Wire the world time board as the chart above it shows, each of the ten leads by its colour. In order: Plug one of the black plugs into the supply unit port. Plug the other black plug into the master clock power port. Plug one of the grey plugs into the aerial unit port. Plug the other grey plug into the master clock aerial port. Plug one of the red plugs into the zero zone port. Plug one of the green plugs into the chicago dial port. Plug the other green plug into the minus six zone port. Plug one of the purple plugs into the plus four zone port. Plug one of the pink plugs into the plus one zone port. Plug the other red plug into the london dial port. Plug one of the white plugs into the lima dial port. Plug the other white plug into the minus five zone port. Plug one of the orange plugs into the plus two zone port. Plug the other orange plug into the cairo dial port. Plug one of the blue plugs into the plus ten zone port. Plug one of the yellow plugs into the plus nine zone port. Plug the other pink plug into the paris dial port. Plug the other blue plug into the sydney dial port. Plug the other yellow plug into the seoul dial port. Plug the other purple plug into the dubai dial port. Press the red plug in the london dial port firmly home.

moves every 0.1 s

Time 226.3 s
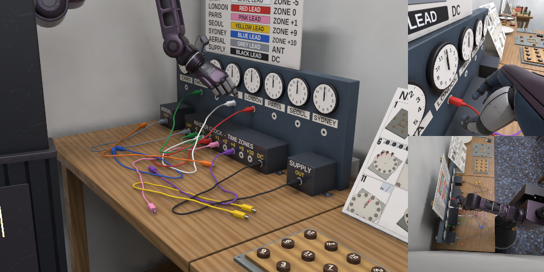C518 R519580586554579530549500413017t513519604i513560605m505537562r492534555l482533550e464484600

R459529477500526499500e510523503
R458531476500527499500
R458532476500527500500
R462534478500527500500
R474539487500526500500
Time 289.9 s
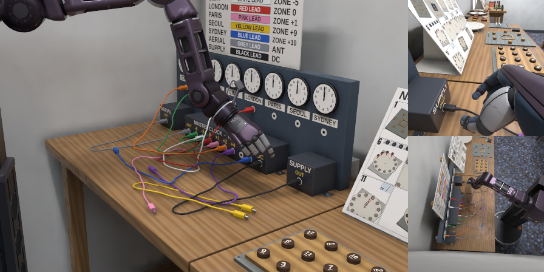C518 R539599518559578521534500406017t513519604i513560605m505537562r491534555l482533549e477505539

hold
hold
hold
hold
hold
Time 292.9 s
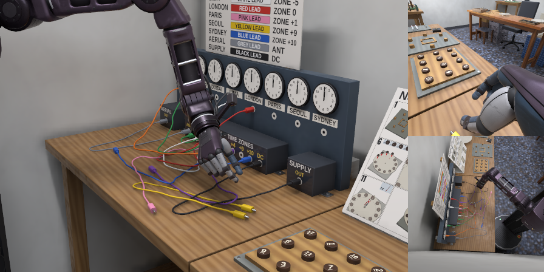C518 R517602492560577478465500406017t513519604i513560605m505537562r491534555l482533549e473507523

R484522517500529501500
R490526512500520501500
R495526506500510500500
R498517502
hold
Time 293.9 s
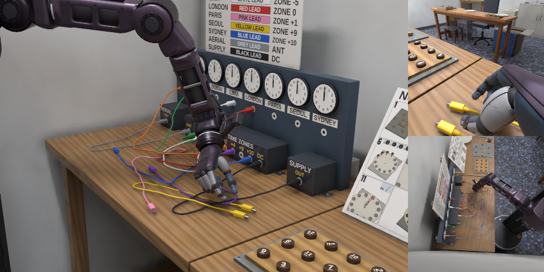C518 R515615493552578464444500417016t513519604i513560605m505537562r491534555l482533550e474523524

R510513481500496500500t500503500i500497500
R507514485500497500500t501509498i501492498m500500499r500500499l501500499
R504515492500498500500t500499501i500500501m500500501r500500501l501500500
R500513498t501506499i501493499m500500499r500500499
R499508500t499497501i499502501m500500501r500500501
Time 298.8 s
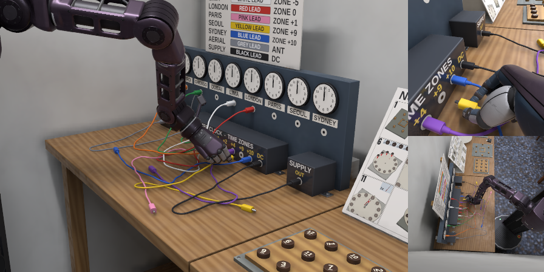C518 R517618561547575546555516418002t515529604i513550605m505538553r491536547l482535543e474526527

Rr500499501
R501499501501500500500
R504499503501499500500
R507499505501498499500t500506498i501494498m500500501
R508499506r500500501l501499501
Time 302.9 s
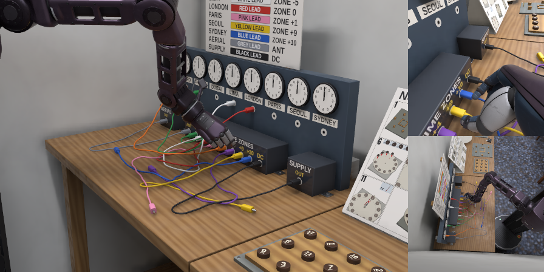C518 R517605561547574548557517420017t513519604i513560605m506537559r492534551l482533547e474513525

R484476490i500499500
R491489495m500499502r500500502
Rr500500502l500500501
hold
Rr500500502
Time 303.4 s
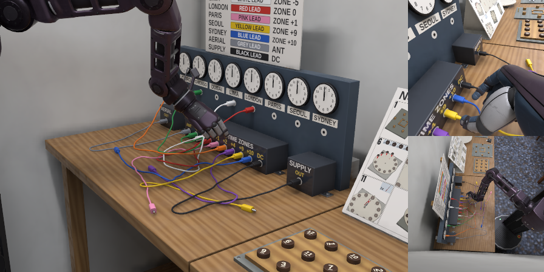C518 R513599558546574548557517419016t513519604i513560605m506536562r492534554l482532550e473507523

Rr500500501
R499500498500502501500
R499503492499507502500
R498508484499513503500
R496512475499520504500e501505506
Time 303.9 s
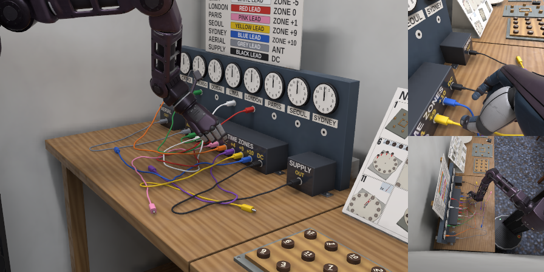C518 R512601553550576542545518413016t513519604i513560605m506536562r492534555l482532550e474508523

R493514466498526505500e501504508
R488516459497532506500e502507510
R483516454496538506500e502509508
R475516452495542505500e502511508
R468515452494545504500e501512506
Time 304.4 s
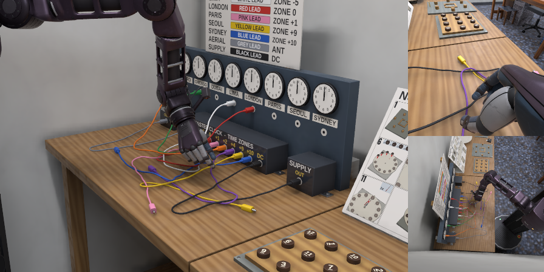C518 R506609532557582507491515402016t513519604i513560605m506536562r492534555l482532550e474511527

R462512454493547503500e501512504
R459509461493547502500e501512502
R456506467492546501500e501512501
R458504475492543501500e501512500
R461502482492539500500
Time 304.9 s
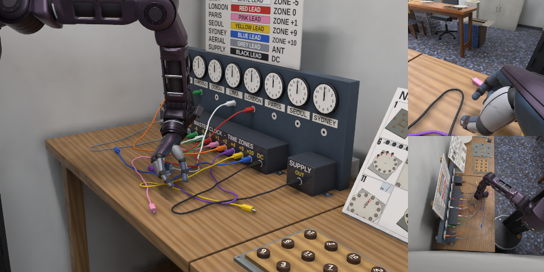C518 R484613510536580453418503443016t513519604i513560605m506536562r492534555l482532550e475516529

R467500488493533500500
R473500493494526500500
R481500497495519500500
R488500499497511500500
R495499500499505500500
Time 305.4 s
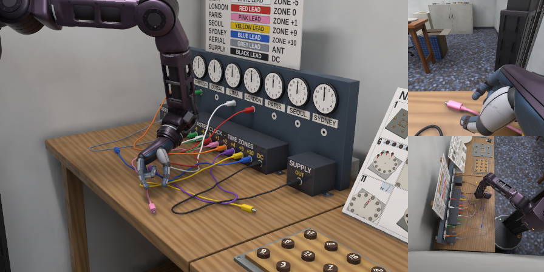C518 R473613507517576437403500475016t513519604i513560605m506536562r492534555l482532550e475520528

hold
hold
hold
R498504489t500503500i500497500
R497509479499499500500t500510498i501489497m500500498r500500499l500501499
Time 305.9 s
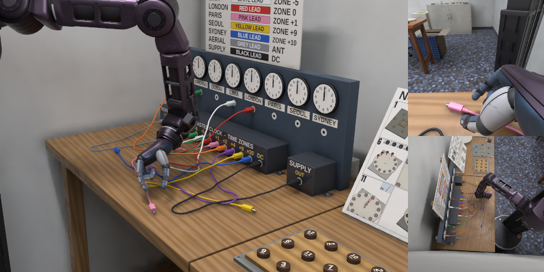C518 R472614504516575436403500475014t513520604i513558605m506536562r492534555l482532550e475520527

R496513477t500504499i500495499m500501500r499500500l500501500
R497515483500499500500t501512497i502488497m500500498r500500498l500501499
R498515490t500500501i500500501m499500501r500500501l501500500
R498514496t501507498i501493498m500500499r500500498l500500499
R498508500t499493502i498509502m500500501r500500501l500500501
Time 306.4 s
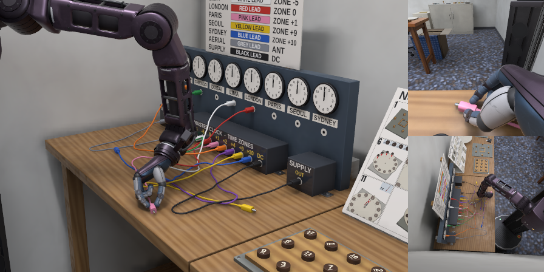C518 R472622497516575436403499475001t514529603i514549604m505536561r492534554l482533549e474527524

Rt499493502l500500501
Rt498492502i498510502
Rt499496501i499503501
R499500501t500499500
Rt500507500i501494500
R500500500t500507500i501492500
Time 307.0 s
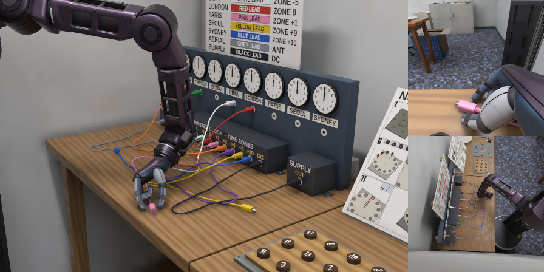C518 R471622498517575436403500474012t513522605i512557606m506536562r492534555l482533550e474527524

hold
R500501499t499506500i500493500
Rt499505500i501493500
Rt500504498i501494498
R499501499t500509497i502490496m500500499r500500499l500500499
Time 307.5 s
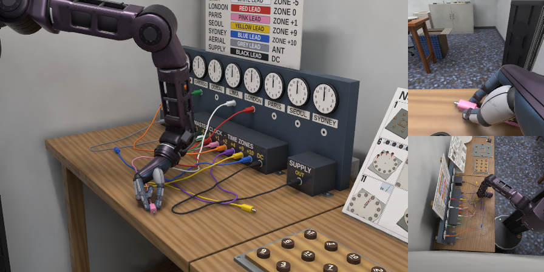C518 R472622497517575436403500474002t514528606i513550607m506536562r492534555l482533550e474528523

Rt500514494i502486493m500500497r500500497l500500498
Rl501500498
R500498500t500516494i502486494m500500497l501500498
R501486500500498499500m500500497r500500498l501500498
R505473501500494499500t500514495i502487495r500500498
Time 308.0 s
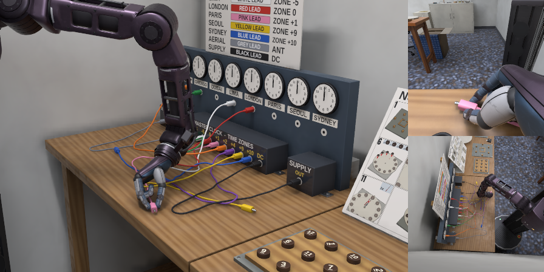C518 R472622497517575437403500474001t513529604i513549605m506537559r492534553l483533548e474525524

R516467506500486497500t500509497i501492497m500500497r500500498l500500498
R527469513502478495500t501507498i501493498r500500498l500500498
R533473519503473493500m500500498
R535477524504472494500m500501498r500501498l500501499
R534480528505471494500m500501499l500501499
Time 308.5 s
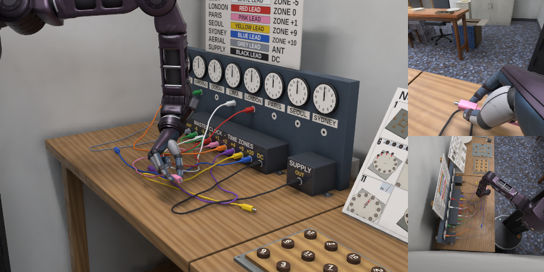C518 R484607503542575449418508444002t513528604i513550606m506537555r492533550l482533545e474508533

R533482530505472495500
R532483531505472495500t501508498r500501499
R533484531506472496500t501507498
R533484532507472496500t501508498
R533485532507472497500t501510497i501490497r499501500l500501499
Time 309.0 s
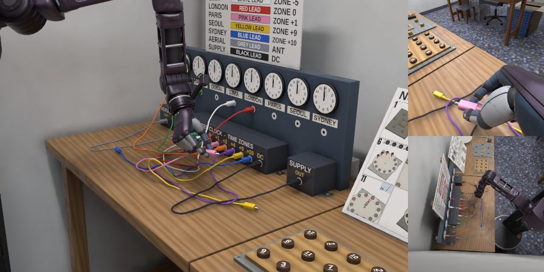C518 R503598520566574484456521413003t513528604i513550606m506538554r492535548l482534544e472498539

R532486533507471498500t501511496i502488496m500500499r499501499
R533486534507471498500t501513496i502487495
R531488535508472499500t502514495i503485494
R531489537508472500500t502515495i503484494m500500499
R530491538507472501500t502516494
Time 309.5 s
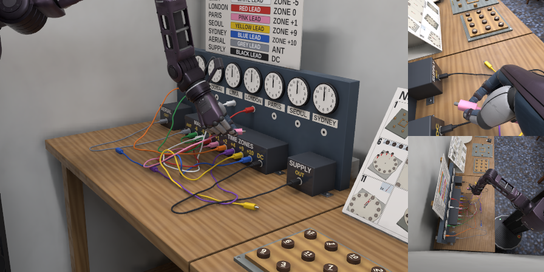C518 R521591541563571532508535407002t513529604i514549606m506538553r491536547l482535543e470491540

R530494538507472501500
R529498538507472502500
R529501535507474502500
R526502528505480502500
R522502520503487501500
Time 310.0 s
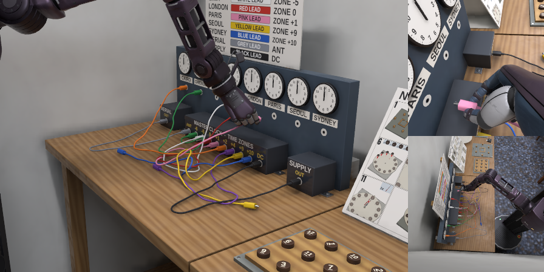C518 R536590560538568563545545423001t513529604i514549606m506538553r491536547l482535543e471496539

R513501511502494501500
R505501504
Rt503513496i501486495l500500499
Rt502508498i500491497
Rt502506498i500493497
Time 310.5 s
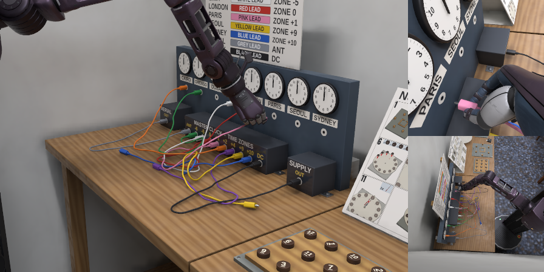C518 R539591563534567566549547427002t514529604i513549606m506538553r491536547l481535543e472499540

Rm500500501l501500501
Rt501507498r500500501
Ri501493498l501499501
R499499500
R502498501499498501500
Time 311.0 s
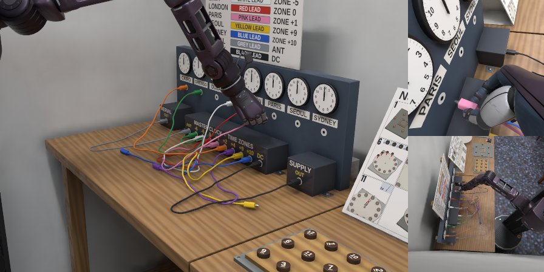C518 R539591563534567566549547427003t514529604i513550605m506538554r491536548l482535544e472499540

R506497504498496502500
R508497505498496503500
R507498506498496503500t500506498m500500501r500500501l500500501
R506498505
R504499504
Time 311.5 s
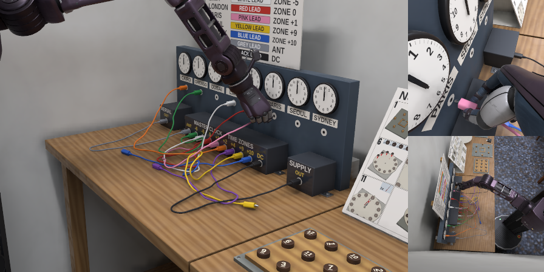C518 R543590566527570566551547428003t514528604i513550606m506538554r491536549l482534544e472501549

R504499503i501493498m500500501
R503499503
hold
R500499502t501508498i501491497r500500499
Rt502509498i502490497m500500499l500500499
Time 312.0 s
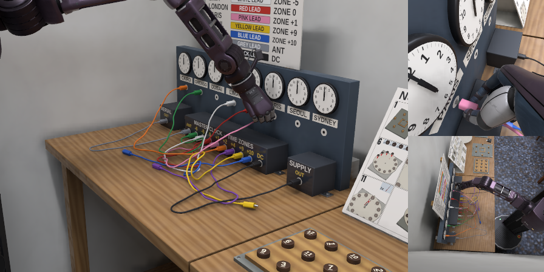C518 R544590567527570566551547428002t513529604i513550606m506538555r491536549l482534545e471502551

Rt502511497i502488496m500500498r500500498
Rt502512496i502487495l500501499
R500499501t503519493i504480492
R502499503t504524490i505476489
R503499504i505476488
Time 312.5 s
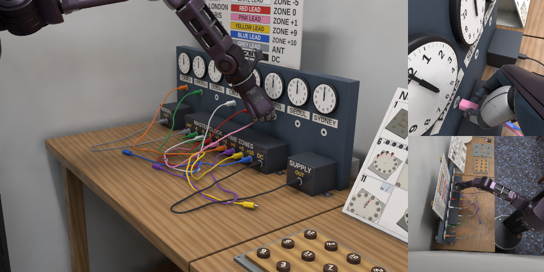C518 R545590567527570566551547428001t513530604i513549605m506538553r491536547l481535543e471503551

R504498505t504524489i505476488
R504498505i505475488
hold
hold
R501499505
hold
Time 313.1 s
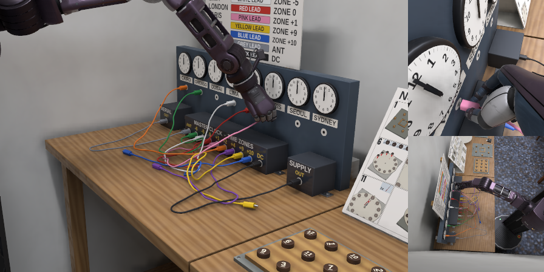C518 R546590567527570566551547428000t511531604i513550606m506538553r491536547l481535543e471504553

Rt507522490r500501499l500500499
R502499506
R503498508
R505497510
R505497511
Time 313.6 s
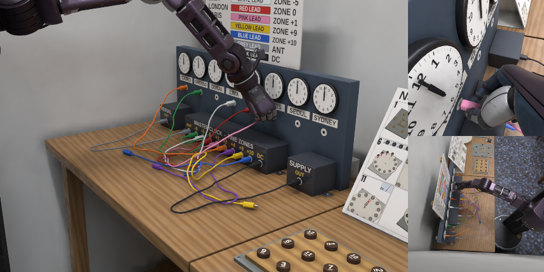C518 R546590567527571565551547428000t511531604i513550606m506538553r491537547l481535542e471504554

R505498511
hold
hold
hold
R500498503t503511496i502486495
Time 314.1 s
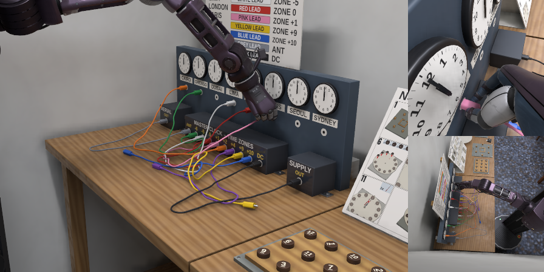C518 R546590568527571565551547428000t512531604i513550606m506538553r491537547l481535542e471505555

R498499499t500501500i500500501
R498498499500500500500t500498500i500502500
R497496499t500496500i500504500
R493489497t501490500i500509499m500500502r500500501l500500501
R487482493499500499500i500509498m500499504r500497503l501498504
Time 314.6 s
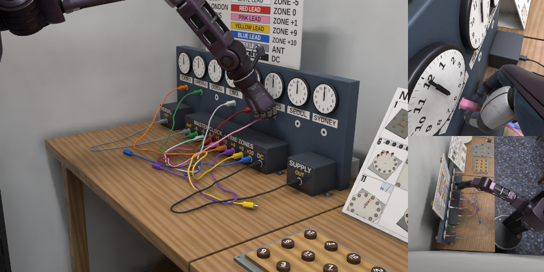C518 R545587567527571565551547428011t512524604i513558606m506537554r491536547l481535543e471501553

R478479486i500506498r500499504l501499503
R470480480i500501499m499499506r500498506l501498505
R464484476m499500505l500500503
R461488475i500498501m500500504r500499504
R463491477m500500502l500500501e491479456
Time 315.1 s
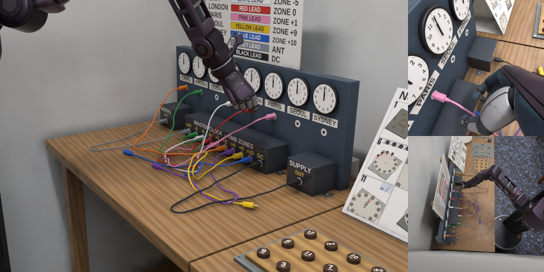C518 R531579558528571565551546428016t513519604i513561605m505536561r492534554l482533548e467484536

R468493481r500500502l500500501e491485463
R480496489
Rl501500501
R498500500
R499500501
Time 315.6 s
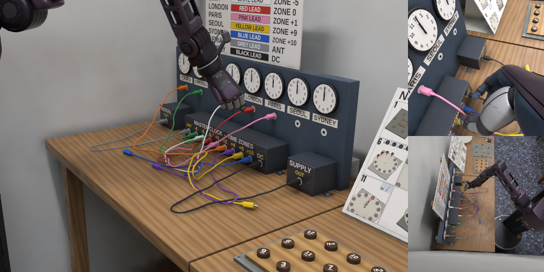C518 R523577552528571565551546428016t513519604i513560606m505536562r492534556l482533549e465480526

hold
B497499503
B490497510
B480495521
B469492532
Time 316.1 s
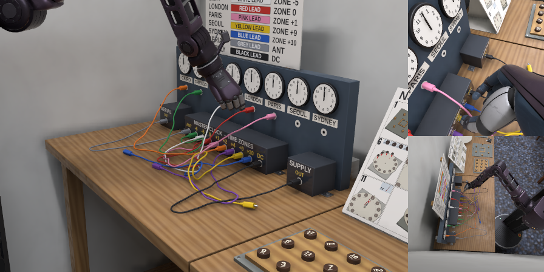C518 R522578554525571566554546430016t513519604i513560606m505536562r492534556l482533549e465480525

B460488542
B452485550
B446484556
B442483560
B439481564
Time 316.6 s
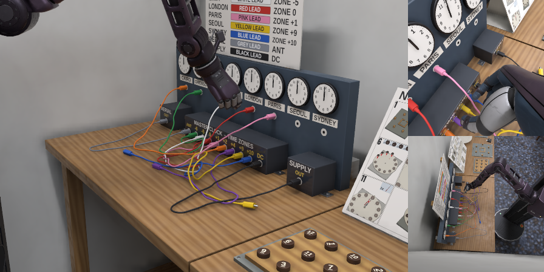C518 R518577558511571569568546442016t513519604i513560606m505536562r492534556l482533549e468480519

B439481564
B441482562
B444483559
B450484552
B457487545
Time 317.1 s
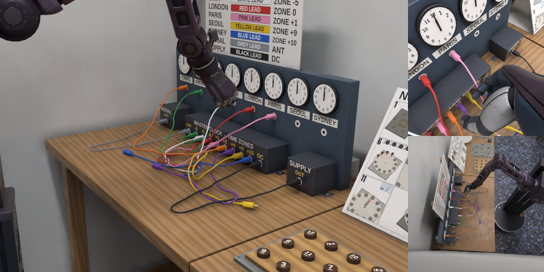C518 R514577561496571570578546457016t513519604i513560606m505536562r492534556l482533549e473480513

B466490536
R497499502500500500500 B475493526
B485496515
hold
hold
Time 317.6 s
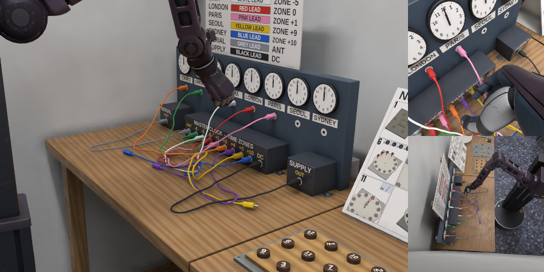C518 R511577563490571570581546464016t513519604i513560606m505536562r492534556l482533549e475480511

hold
hold
hold
R500500499
hold
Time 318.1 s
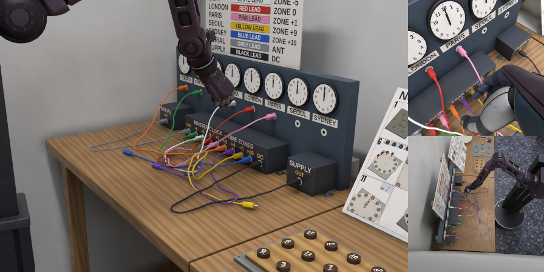C518 R512577563490571570581546464016t513519604i513560606m505536562r492534556l482533549e475480511

hold
hold
R498500500
R495504503501502502500
R489509507503504505500
R483514511505506508500
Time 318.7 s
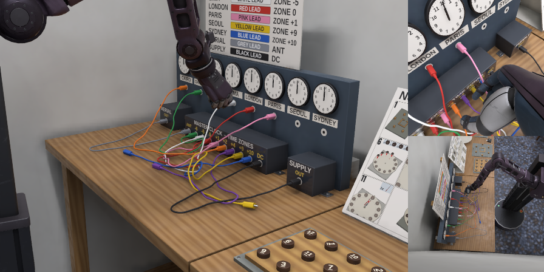C518 R510579564490570571579548463016t513519604i513560606m505536562r492534556l482533549e476481511

R477519514507509511500e505516508
R470524517508512514500
R464528519508515518500e507525511
R458530520509518521500e508529509
R453532519510521524500e508534509
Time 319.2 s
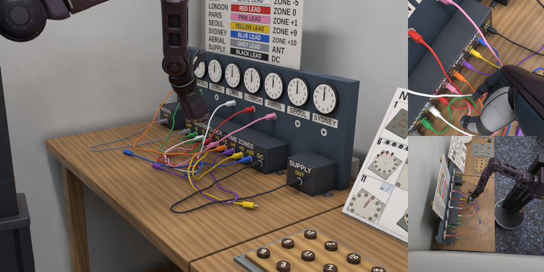C518 R496590573490558581556571457016t513519604i513560606m505536562r492534556l482533549e479492516

R448533519510525527500e507538509
R445532517508529531500e507540506
R441530515507532534500e506544504
R440527513506535537500e505547501
R440524511504538539500e502548498
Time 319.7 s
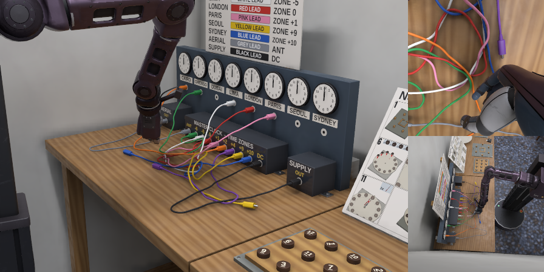C518 R466607582511544589480589459016t513519604i513560606m505536562r492534556l482533549e482514518

R443519509502541540500e501549495
R446515507500543542500e499550491
R450510506498545544500e497550487
R455506505496547546500e495548484
R463502503494548546500
